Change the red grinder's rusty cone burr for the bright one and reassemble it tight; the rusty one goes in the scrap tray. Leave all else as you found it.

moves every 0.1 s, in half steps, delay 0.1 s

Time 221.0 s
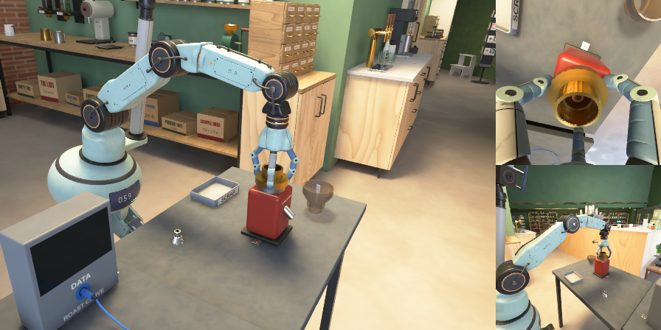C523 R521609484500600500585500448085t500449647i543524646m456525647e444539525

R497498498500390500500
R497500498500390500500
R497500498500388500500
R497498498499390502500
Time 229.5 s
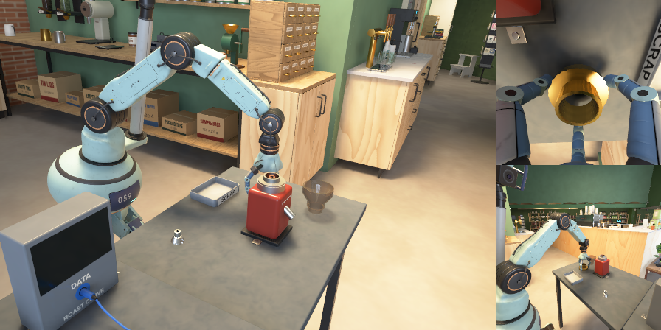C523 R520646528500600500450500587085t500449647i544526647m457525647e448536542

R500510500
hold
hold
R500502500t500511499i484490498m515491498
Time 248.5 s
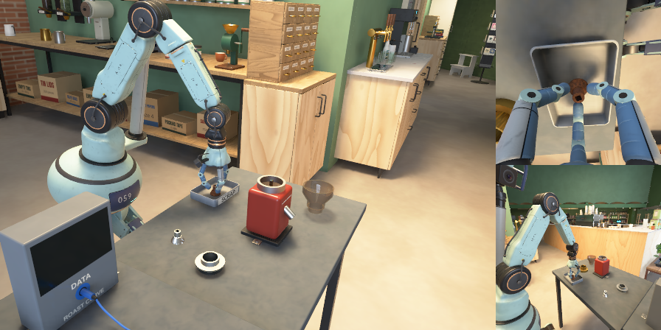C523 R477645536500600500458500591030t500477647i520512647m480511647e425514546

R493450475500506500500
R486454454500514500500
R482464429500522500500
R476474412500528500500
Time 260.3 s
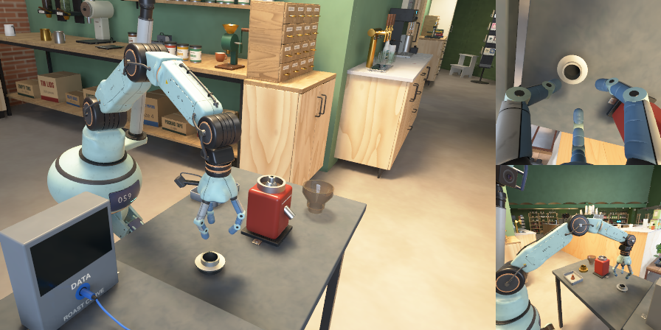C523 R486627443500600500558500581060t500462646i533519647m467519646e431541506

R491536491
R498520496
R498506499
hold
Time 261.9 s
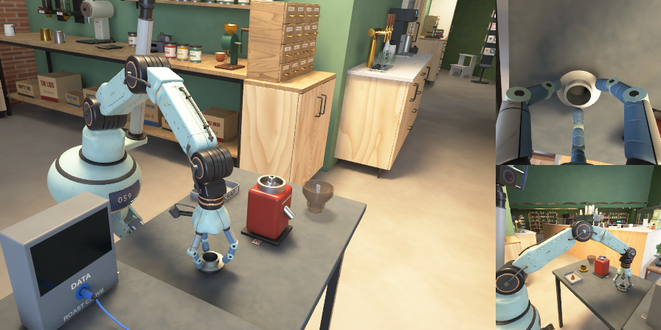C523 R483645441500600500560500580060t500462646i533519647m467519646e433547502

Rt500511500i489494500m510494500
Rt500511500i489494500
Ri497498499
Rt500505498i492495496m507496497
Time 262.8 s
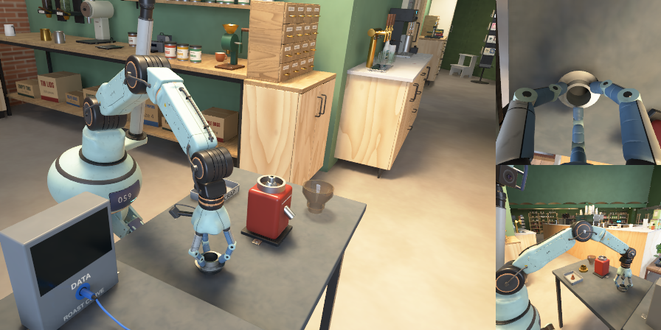C523 R483646441500600500560500580040t500473645i524514646m475514646e433547502

hold
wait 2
R502474501
R505446506
R518424520500496500500
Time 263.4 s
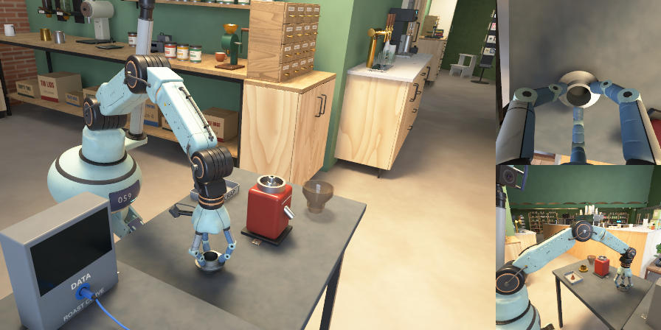C523 R483644441500600500560500580040t500473645i524514646m475514646e432546502

R528414534502492501500
R538410546500488500500
R544414553500486500500
R549414559500484500500
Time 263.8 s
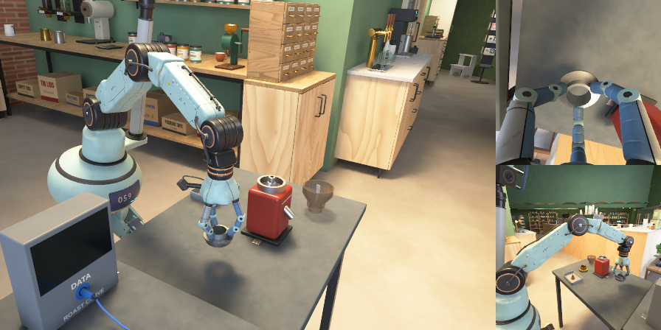C523 R489626447500600500555500583040t500473645i524514646m475514646e432539509

R551420560502484501500
R554422562503484500500
R555428565501484498500
R558430567500484500500i472484485m528486485
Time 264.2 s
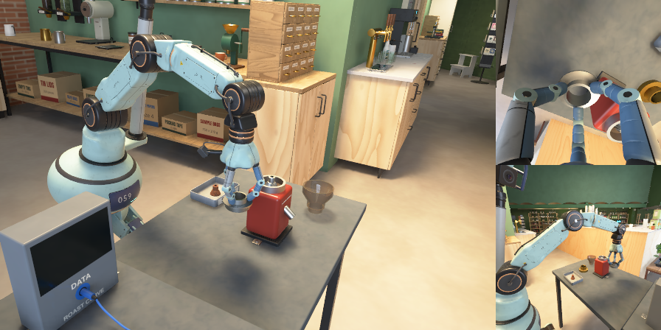C523 R500609460500600500545500589040t500473645i524514646m475514646e434535516

R560434571500482500500
R558450567500482500500
R556460563501484498500
R545488551503488500500
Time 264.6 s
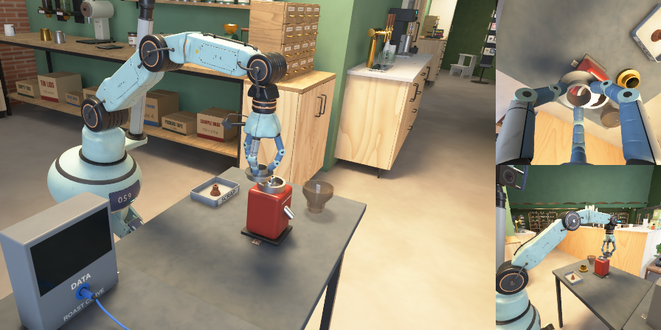C523 R513595475500600500533500594040t500473645i525514646m476515646e439535522

R535510541503490500500
R518526523500494500500
R506534509
R502532501
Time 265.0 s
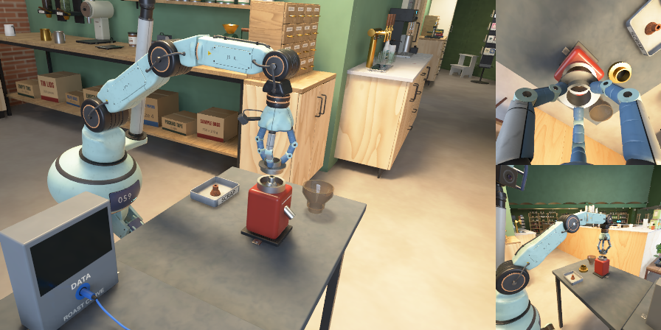C523 R520596484500600500526500597040t500473645i525514646m476515646e444539525

R500526500
R498516499
hold
Ri471485484
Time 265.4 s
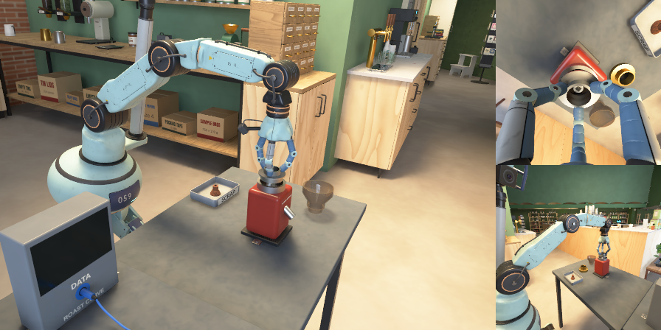C523 R520602484500600500526500597040t500473645i525514646m476515646e444538525

hold
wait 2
R502500501
R502504501
R500508500
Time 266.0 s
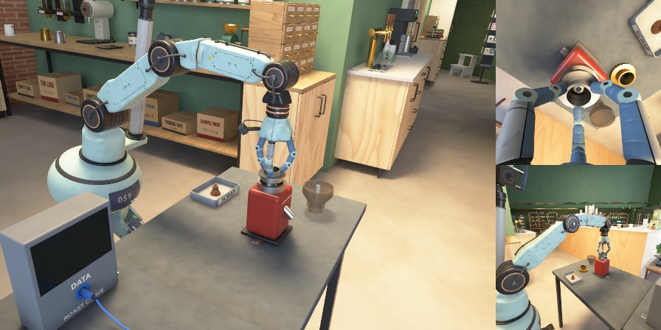C523 R520602484500600500526500597040t500473645i524515646m475515646e444538525

R498510499
R500510500
R500510500
R500510500
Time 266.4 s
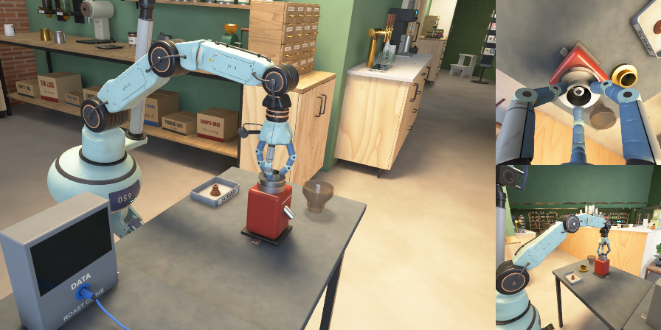C523 R520604484500600500526500597040t500473645i524515646m475515646e444539525

R500510500
R499510502
R499510502
R500508500
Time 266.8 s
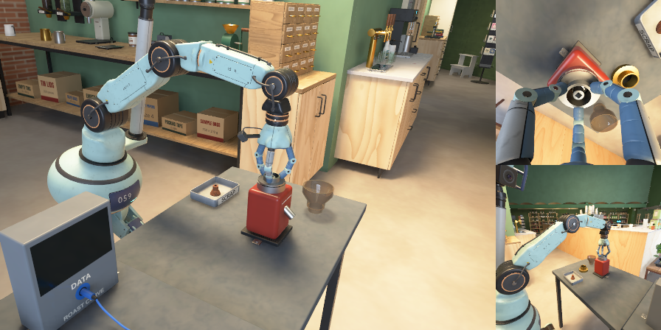C523 R520607484500600500526500597040t500473645i524515646m475515646e444539525

R500508500
R500498500
hold
hold
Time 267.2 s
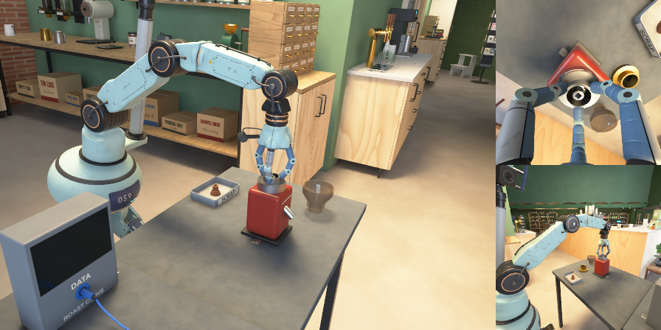C523 R520607484500600500526500597040t500473645i524515646m475515646e444539525

hold
Ri471486485m529486484
hold
R500500500t500511496i483492493m517492493
Rt500501500i498499500m502499500
Rt500498500i502501500m498501500
Rt500496500i503502500m497502500
Rt500496500i503502500m497502500
Rt500497500
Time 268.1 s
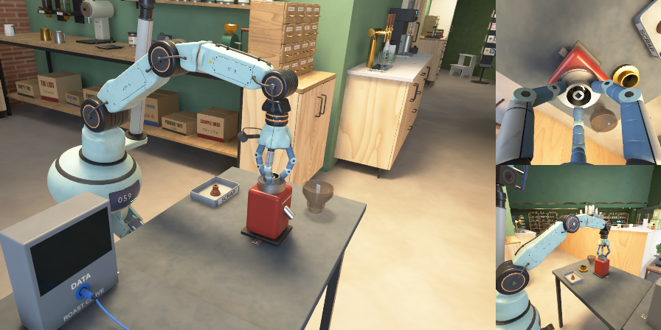C523 R520607484500600500526500597046t500470646i527516646m473516646e444539525

Rt500498500i502501500m498501500
Rt500498500i502500500
Rt500497500i502500500m498500500
hold
Rt500498500
Rt500499501
hold
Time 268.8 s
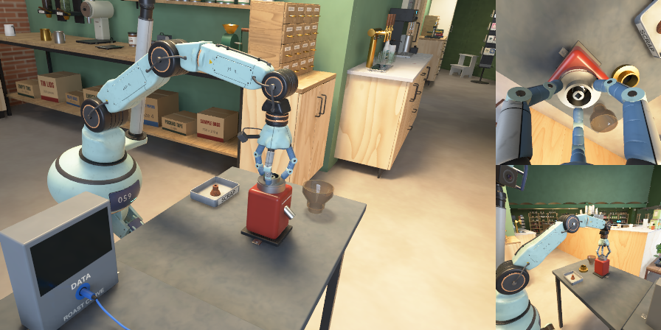C523 R520607484500600500526500597054t500465646i530517646m470517646e444539525

R500490500t500489500i510506500m490506500
R500470500t500477500i521512500m479512500
R500458510500498500500t500475500i523513500m477513500
R499458533500494500500
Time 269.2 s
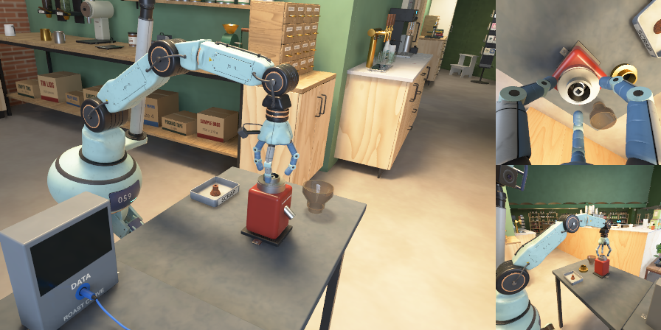C523 R520602485500600500525500597092t500445647i547527647m453527647e443538526

R499466560500490500500
R499478585500486500500
R500496595500484500500t500499500m499501500
R500512595500484500500
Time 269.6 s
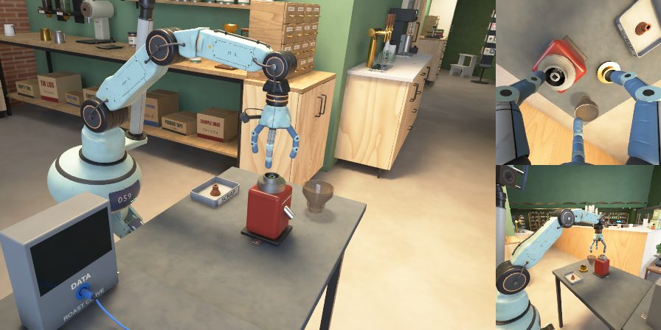C523 R520597499501600500517500598109t500438647i554531647m446531646e441532532

R497528591500486500500
R498546584502488501500
R498562572502488501500
R500578559500490500500
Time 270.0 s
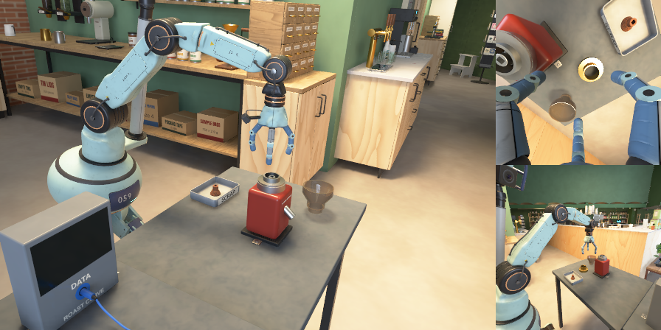C523 R520607520500600500506500600109t500437647i554531647m445531646e438525541

R498584545500492500500
R499586533
R501580520500498500500
R499572512500498500500
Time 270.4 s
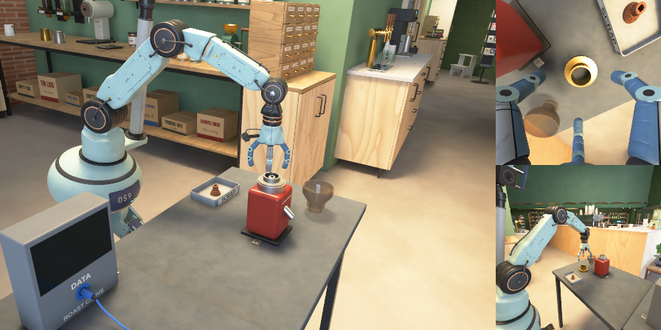C523 R520623527500600500502500600109t500437647i554531647m445531646e440527543

R499558504
R499546502
R500532500
R500516500
